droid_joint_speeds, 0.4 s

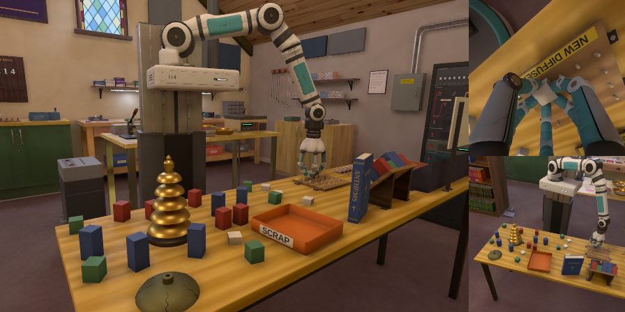R joints -68 70 85 1 25 55, 264 513 762, -1 0 -100, 98 22 -1, 28, tips 0 -27 146, 21 -6 146, 12 15 145, -12 15 146, -21 -7 146. Torso joints 813. Camera 1189 -279 1055, -89 41 -19, 42 91 2

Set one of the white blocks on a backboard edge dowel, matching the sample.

[0.00, 0.12, -0.09, 0.00, -0.03, 0.00, 0.92, 0.000, 0.000, 0.000, 0.000, 0.000, 0.000, 0.000, 0.000, 0.000, 0.000, 0.000, 0.000, 0.000, 0.000, 0.000, 0.000]
